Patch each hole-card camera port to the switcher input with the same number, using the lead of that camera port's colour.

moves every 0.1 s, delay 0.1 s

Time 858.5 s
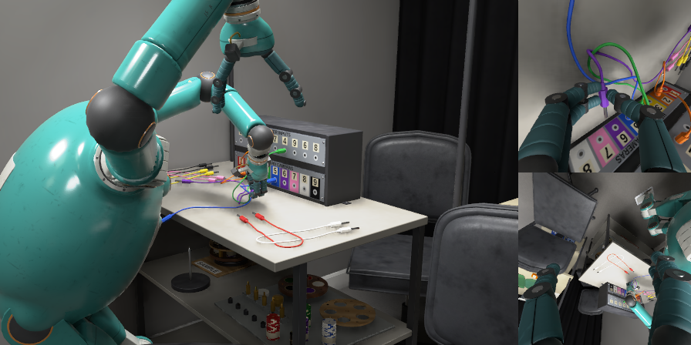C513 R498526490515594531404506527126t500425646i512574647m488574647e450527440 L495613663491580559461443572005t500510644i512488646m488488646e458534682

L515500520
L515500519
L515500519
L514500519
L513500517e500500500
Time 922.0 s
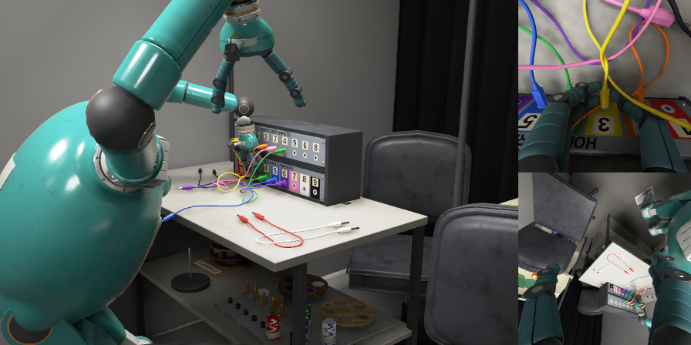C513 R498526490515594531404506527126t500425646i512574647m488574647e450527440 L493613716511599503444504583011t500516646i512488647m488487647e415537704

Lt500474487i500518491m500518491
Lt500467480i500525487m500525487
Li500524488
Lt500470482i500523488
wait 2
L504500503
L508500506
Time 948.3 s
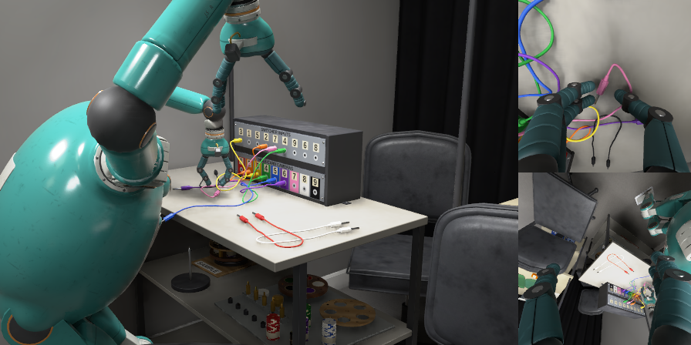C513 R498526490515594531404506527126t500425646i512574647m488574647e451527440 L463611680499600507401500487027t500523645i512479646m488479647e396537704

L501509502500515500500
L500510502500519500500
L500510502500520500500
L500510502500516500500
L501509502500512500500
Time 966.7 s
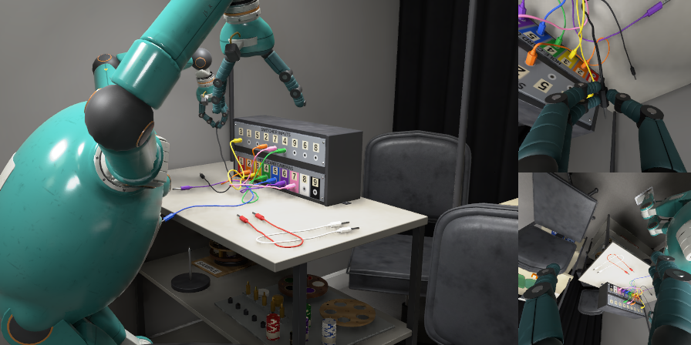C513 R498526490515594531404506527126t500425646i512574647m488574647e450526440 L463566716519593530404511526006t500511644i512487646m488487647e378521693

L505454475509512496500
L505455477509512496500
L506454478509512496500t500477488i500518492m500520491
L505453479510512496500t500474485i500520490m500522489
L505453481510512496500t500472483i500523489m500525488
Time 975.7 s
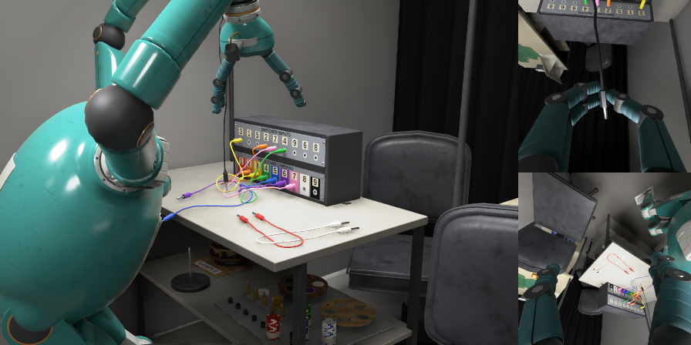C513 R498526490515594531404506527126t500425646i512574647m488574647e450527440 L472479684563562546441500580006t500510644i512487646m488487647e387497673

hold
hold
hold
hold
hold
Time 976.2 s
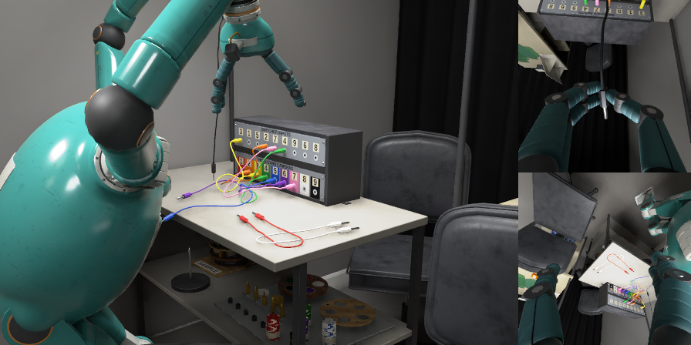C513 R498526490515594531404506527126t500425646i512574647m488574647e450527440 L472479684563562546441500580006t500510644i512487646m488487647e387497673

hold
hold
hold
hold
hold
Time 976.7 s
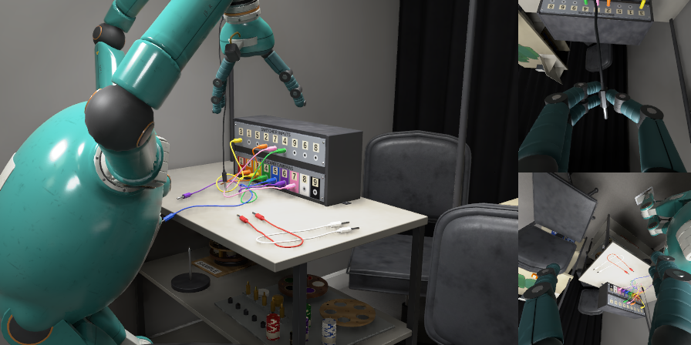C513 R498526490515594531404506527126t500425646i512574647m488574647e450527440 L472479684563562546441500580006t500510644i512487646m488487647e387497673

hold
hold
hold
hold
hold
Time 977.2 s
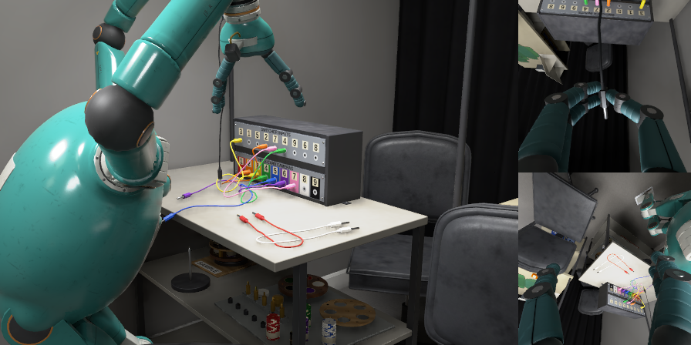C513 R498526490515594531404506527126t500425646i512574647m488574647e450527440 L472479684563562546441500580006t500510644i512487646m488487647e387497673

hold
hold
hold
hold
hold
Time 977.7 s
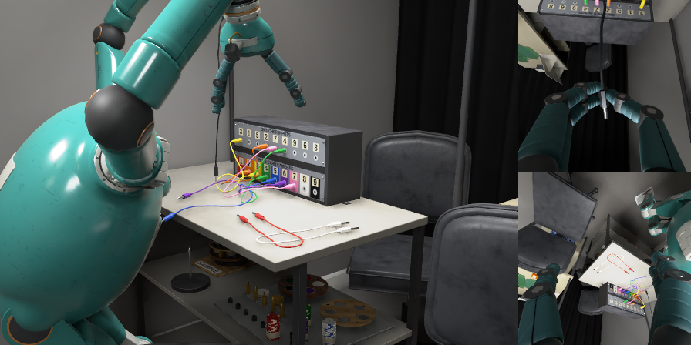C513 R498526490515594531404506527126t500425646i512574647m488574647e450527440 L472479684563562546441500580006t500510644i512487646m488487647e387497673

hold
hold
hold
hold
hold
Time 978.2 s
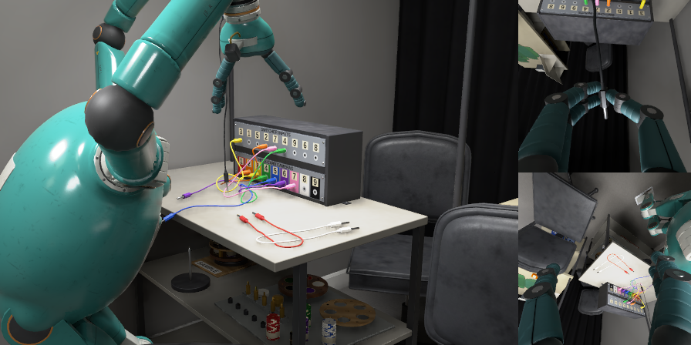C513 R498526490515594531404506527126t500425646i512574647m488574647e450527440 L472479684563562546441500580006t500510644i512487646m488487647e387497673

hold
hold
hold
hold
hold
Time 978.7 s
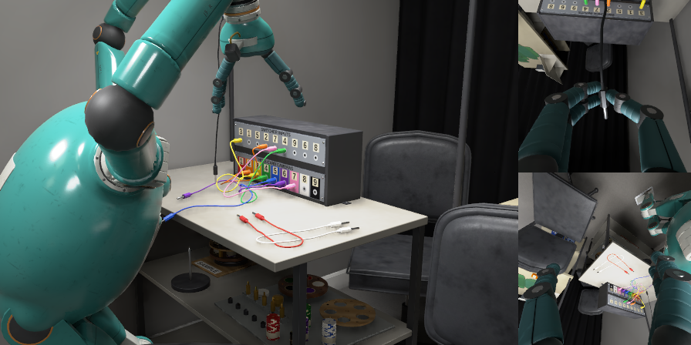C513 R498526490515594531404506527126t500425646i512574647m488574647e450527440 L472479684563562546441500580006t500510644i512487646m488487647e387497673

hold
L502500496501501499500
L504501490501503498500
L507501483502507495500
L511502477503510493500
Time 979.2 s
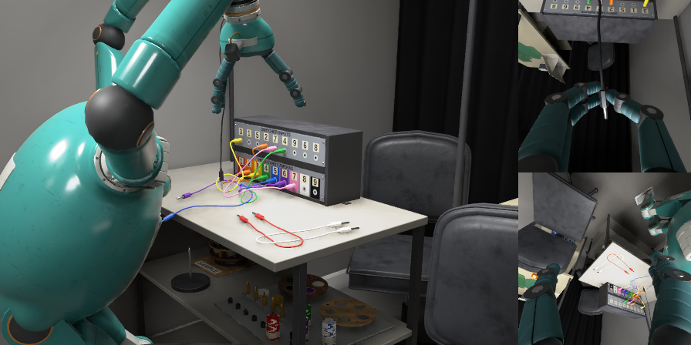C513 R498526490515594531404506527126t500425646i512574647m488574647e450527440 L473479681566560545443501582006t500510644i512487646m488487647e386497673

L515502471504512492500
L519502467504513491500
L523502466504514490500
L526502467504514490500
L529501467504514490500
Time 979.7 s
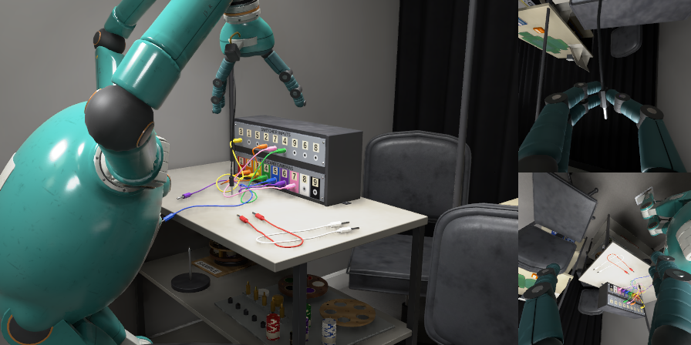C513 R498526490515594531404506527126t500425646i512574647m488574647e450527440 L482480666582546533462502592006t500510644i512487646m488487647e386500677

L533500468504514490500
L538500469503512491500
L543500470502510492500
L548499472501509493500e528491491
L550499474501509494500e537494494
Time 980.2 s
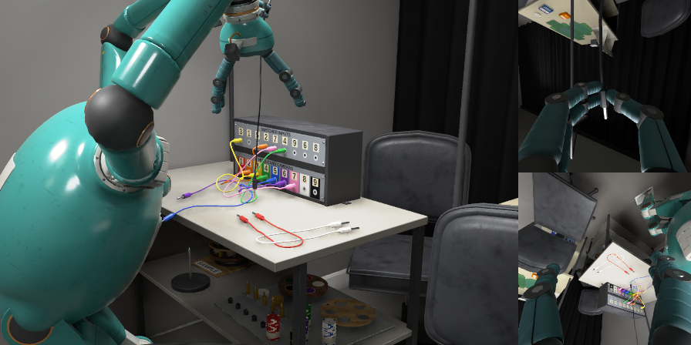C513 R498526490515594531404506527126t500425646i512574647m488574647e450527440 L505480647595528514486500599006t500510644i512487646m488487647e392498675

L551502477500509494500e539497494
L550503478500508494500e539501495
L545505481500508494500e537505497
L539507484500508494500e537512503
L534511487500508494500e535519509
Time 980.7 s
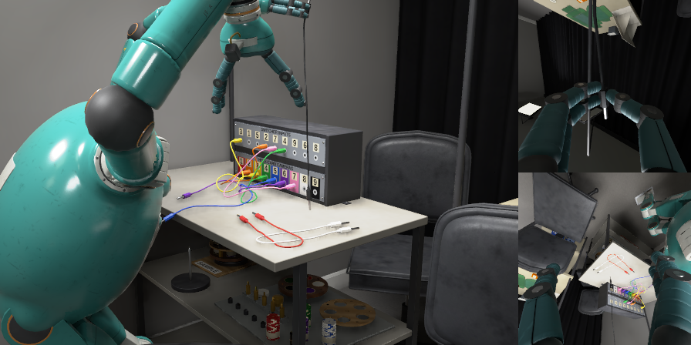C513 R498526489515594531404506527126t500425646i512574647m488574647e450527440 L531481634598518499501501600005t500510644i512487646m488487647e413497672

L530515489500508494500e533523511
L521520492500507495500e524523514
L511525494500506496500e511519514
L499529496500501501500e500510510
L488533499501494508500
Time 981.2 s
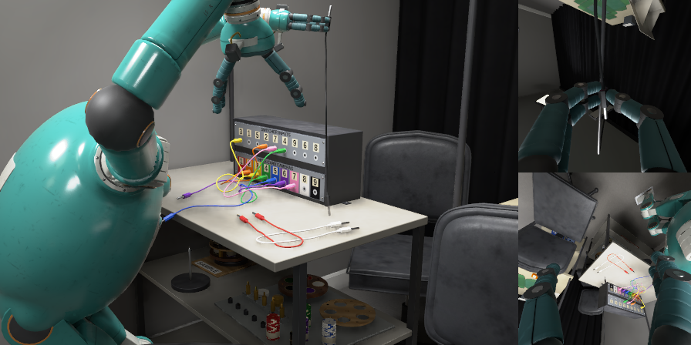C513 R498527490515594531404506527126t500425646i512574647m488574647e450527440 L542491629599510487513500599006t500510644i512487646m488487647e427507678

L479534501501490513500
L474536504500489515500
L472534508499488515500
L471531510499487514500
L472526510499487514500
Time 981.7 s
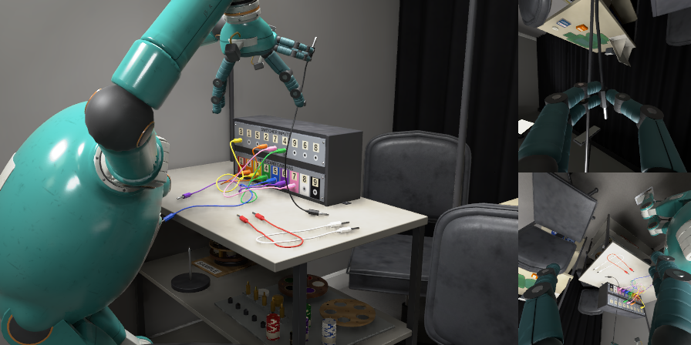C513 R498526490515594531404506527126t500425646i512574647m488574647e450527440 L530511632594533505494501600006t500510644i512487646m488487647e423506679

L475522510498488513500
L479518509498489511500e499499499
L483515508499491509500
L489511506499494506500
L493506504499496504500
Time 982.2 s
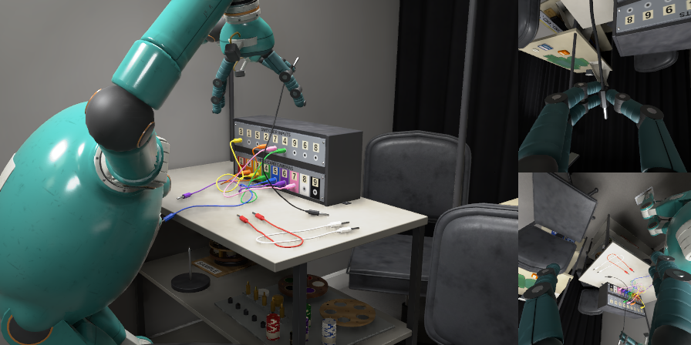C513 R498526490515594531404506527126t500425646i512574647m488574647e450527440 L518521637583551521475500597006t500510644i512487646m488487647e420505679

L496503502500498503500
hold
hold
hold
hold
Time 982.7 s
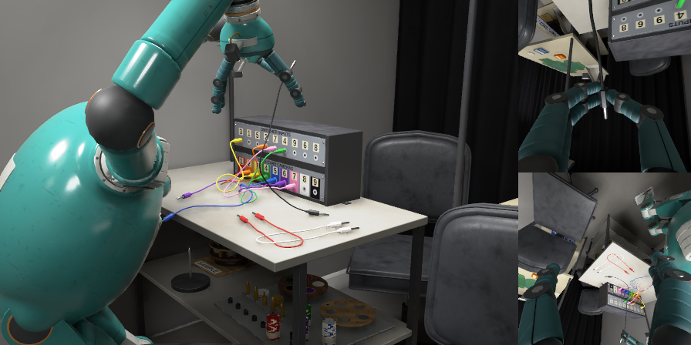C513 R498526490515594531404506527126t500425646i512574647m488574647e450527440 L516523638580554524471500596006t500510644i512487646m488487647e420504678

hold
hold
L498504502499499502500
L495510505498499505500
L492517509496498509500
L490525513494497513500
